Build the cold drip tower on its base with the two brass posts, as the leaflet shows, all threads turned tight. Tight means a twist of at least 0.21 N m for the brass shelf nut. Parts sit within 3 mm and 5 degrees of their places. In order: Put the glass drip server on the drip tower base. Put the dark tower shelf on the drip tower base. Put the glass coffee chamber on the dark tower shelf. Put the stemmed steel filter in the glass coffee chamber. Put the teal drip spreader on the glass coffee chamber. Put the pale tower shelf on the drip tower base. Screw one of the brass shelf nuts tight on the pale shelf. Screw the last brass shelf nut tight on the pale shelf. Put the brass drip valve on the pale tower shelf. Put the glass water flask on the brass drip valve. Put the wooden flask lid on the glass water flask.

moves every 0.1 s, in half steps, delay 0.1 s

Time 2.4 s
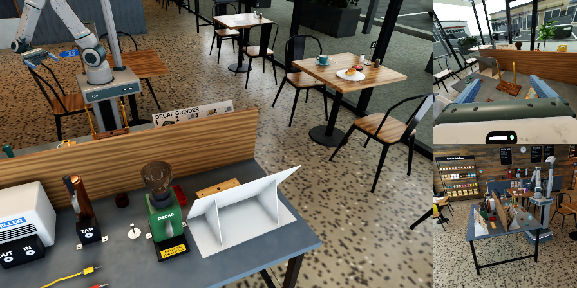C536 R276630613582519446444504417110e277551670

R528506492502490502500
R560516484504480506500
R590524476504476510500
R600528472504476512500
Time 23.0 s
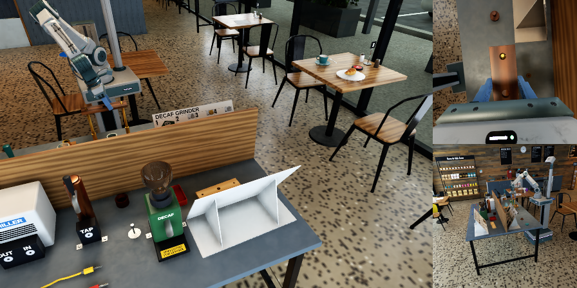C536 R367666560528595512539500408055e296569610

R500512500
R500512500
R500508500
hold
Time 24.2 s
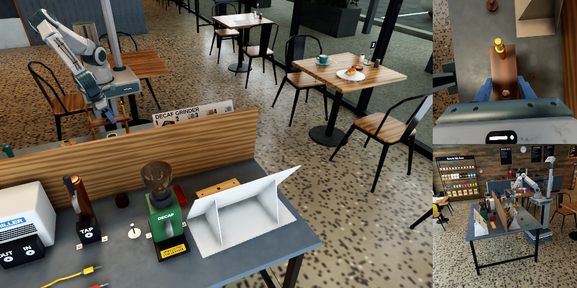C536 R367686560528595512539500408055e297578601

R498554500
R500540500e502524482
R500528500
R500514500
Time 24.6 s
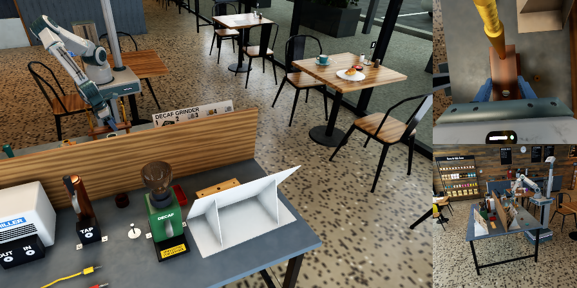C536 R367696561528595512540500408055e298583597

hold
hold
R500504500500500500517
hold
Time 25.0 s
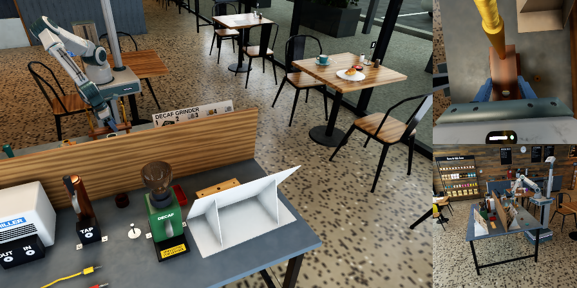C536 R367697561529595512540499408055e298584596

R500504500
hold
hold
hold
R498472502500504502500
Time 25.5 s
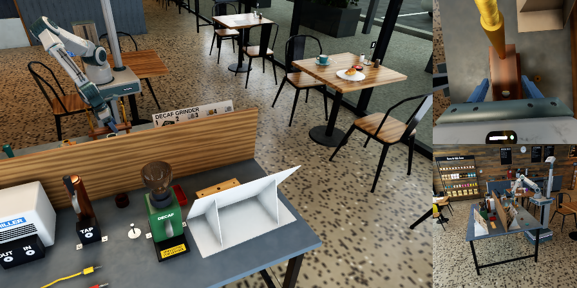C536 R367697560529595512540499408072e298585596

R494446506500510502500
R478438530498532508500
R454452554498556514500e520406584
R432468562498574514500e522406596
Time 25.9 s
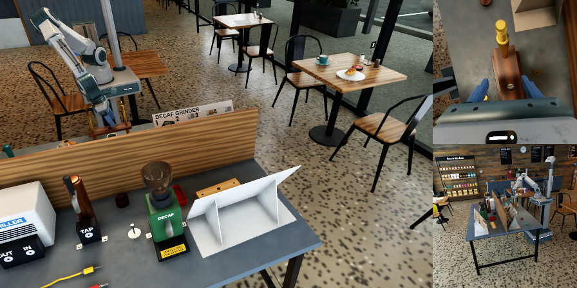C536 R364688564526596507525500403072e299576602

R416484552500582508517e514426588
R402502528500584498500e494452568
R396516502498584490500e472476544
R396524482494582484500
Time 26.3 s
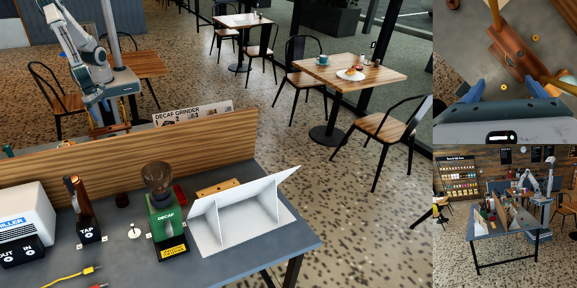C536 R346686573523597492468499405089e301560620

R398528468490576484500
R402532454486570486500
R408536444486566488500
R414538434488562492500
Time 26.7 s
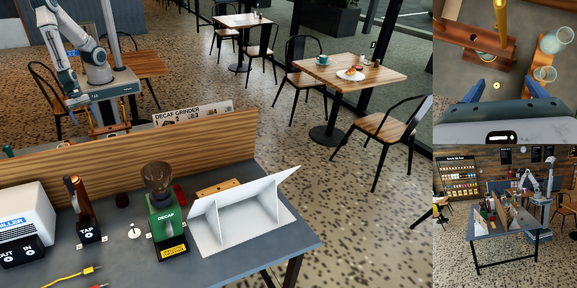C536 R326692565524593472424500435089e293561622

R422540426490556494500
R430540420490550498500
R434542420490546498500
R444540428492538500500
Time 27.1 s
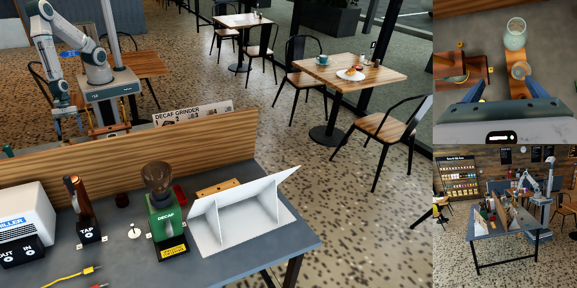C536 R310700550514589457405500469089e289568614

R454536442494530500500
R474520464496516500500
R492508486
hold
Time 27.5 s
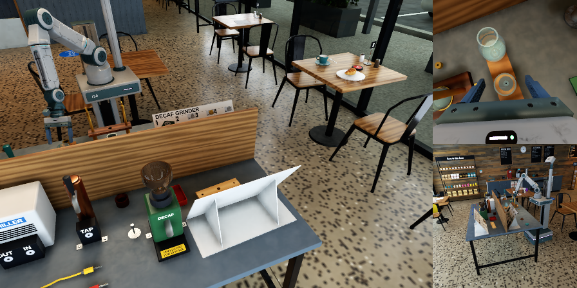C536 R302706540507588453401500487089e289576606

R502498500498500502500
hold
hold
hold
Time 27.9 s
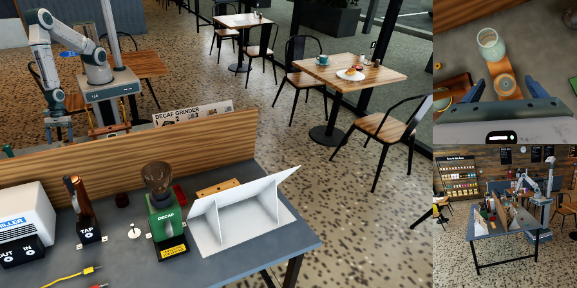C536 R302706540506587452401499487089e290576606

R502522502
R502544502
R502552502
R500544500
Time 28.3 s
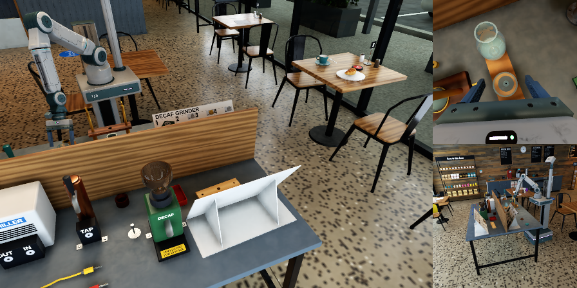C536 R303711540506587452401500487089e289579603

R500538502
R500536500
R500524500
hold
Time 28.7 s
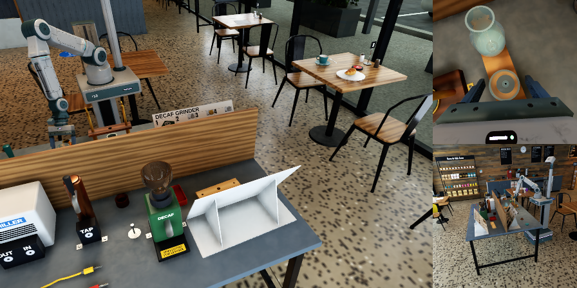C536 R303719540506587452401500487089e286586598

hold
R500500500500500500460
R500500500500500500460
R500500500500500500460
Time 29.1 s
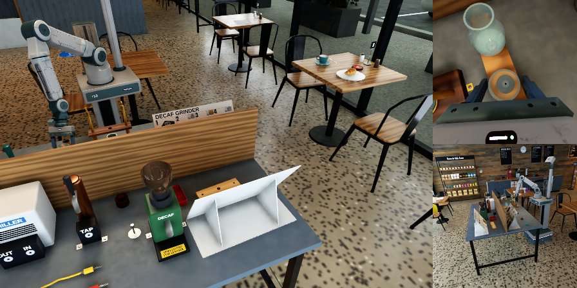C536 R303720540506587452401500487062e286587598

R500500500500500500460
R500500500500500500490
R500500500500500500490
R500500500500500500490
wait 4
R500480500
R500462500
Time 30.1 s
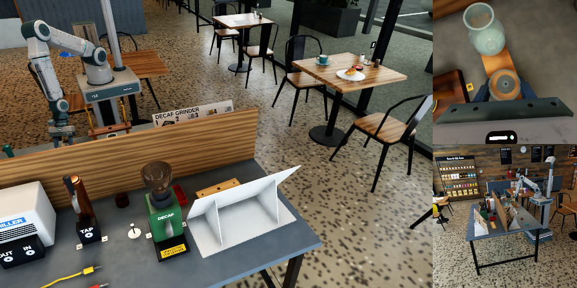C536 R303720540506587452401499487056e286587598

R502448500
R502444502
R504426506
R510408514
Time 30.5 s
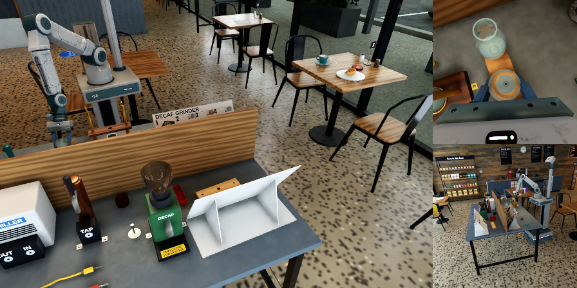C536 R303711540506587452401499487056e288579603

R522404532500502500500
R534414548500506500500
R548440566500512500500
R562464576502514500500
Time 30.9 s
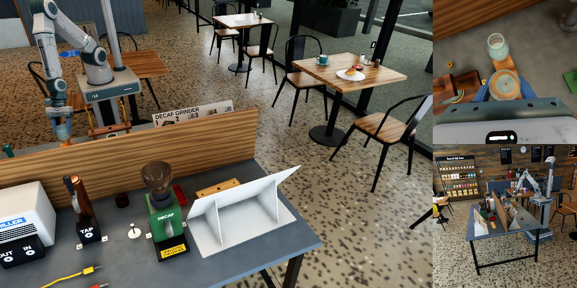C536 R307693546505587451401499489056e296564616

R574474572502510500500
R584468558
R592460542500496500500
R596454526500492500500
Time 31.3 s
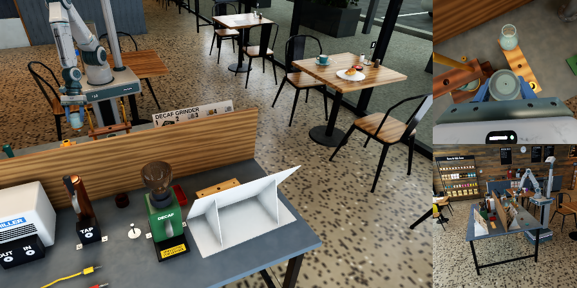C536 R321685560502588452400500496056e311555627

R584460512500490500500
R570468502500490500500
R562474498500490500500
R566478490500490500500
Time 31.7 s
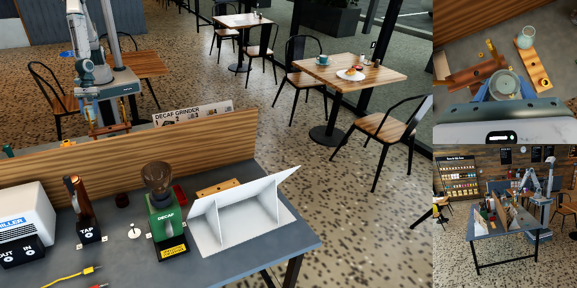C536 R338678564505588452401499490056e325551637

R576486480500490500500
R580494470500492500500
R576506464498494500500e580526494
R562514466e566528484
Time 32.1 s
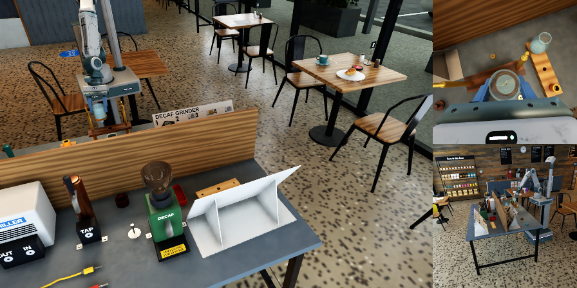C536 R352675561508588453401500483056e340553641

R536512478e536518486
Re508506494
hold
hold
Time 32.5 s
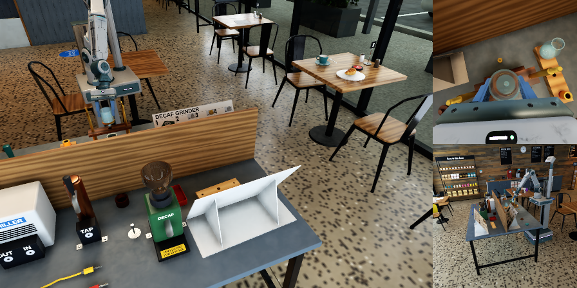C536 R361677556508587452402499482056e349557639

hold
hold
hold
R500506500
R500514500502500502500
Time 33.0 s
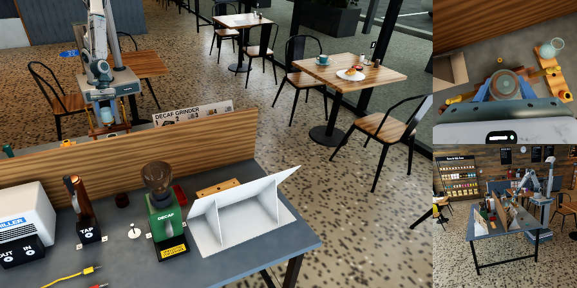C536 R360677556508587452402499482056e349557639

R498516500
R500516500
R498516500
R498520500
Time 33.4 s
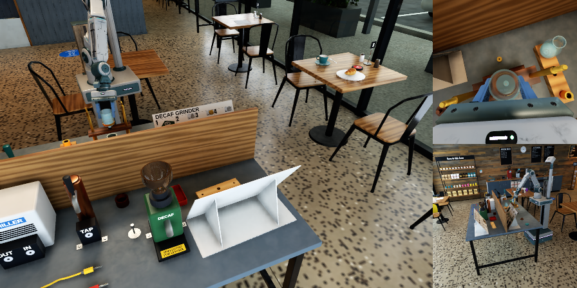C536 R361680556507588453402499482056e349558636

R500528500
R500532500
R500522500
hold
